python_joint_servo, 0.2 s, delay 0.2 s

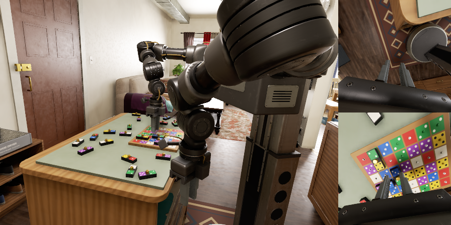R joints 95 35 -118 132 -68 -14 43, 374 -239 78, 0 0 -100, -63 -78 0, 26. L joints 96 41 -123 131 -64 -15 -61, 372 277 67, 0 0 -100, -83 -55 0, 26. Torso joints 791. Base. Camera 545 701 413, -24 -94 -25, -97 23 5
right.servo_j([1.657, 0.604, -2.068, 2.305, -1.184, -0.238, 0.742])
right.gripper.move(0.026)
left.servo_j([1.671, 0.709, -2.145, 2.292, -1.125, -0.265, -1.057])
left.gripper.move(0.026)
torso.move(0.791)
base.move(0.000, 0.000, 0.000)

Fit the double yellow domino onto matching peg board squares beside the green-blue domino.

right.servo_j([1.726, 0.961, -2.132, 2.200, -1.163, -0.173, 0.618])
left.servo_j([1.677, 0.708, -2.144, 2.297, -1.128, -0.260, -1.052])
torso.move(0.788)
